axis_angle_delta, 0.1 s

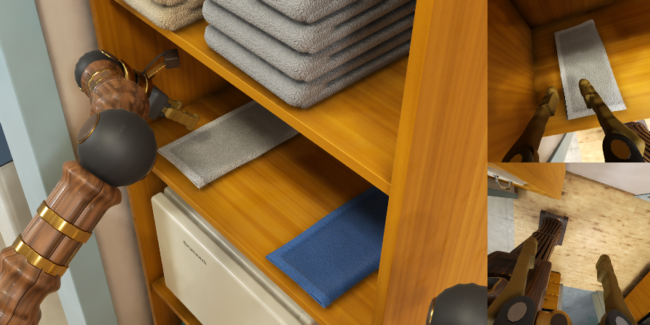R 389 -194 1403, 0 0 -100, 0 -100 0, 100. L 564 514 1324, 67 -1 -74, -1 -100 0, 36. Camera 27 -363 2137, 45 58 -68, 77 -63 -4

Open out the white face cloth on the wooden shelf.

right position: 0.0 0.0 0.0; rotation: 0.46 -0.82 -0.32 0.1
left position: -0.4 0.5 -1.4; rotation: 0.09 0.91 -0.41 1.2
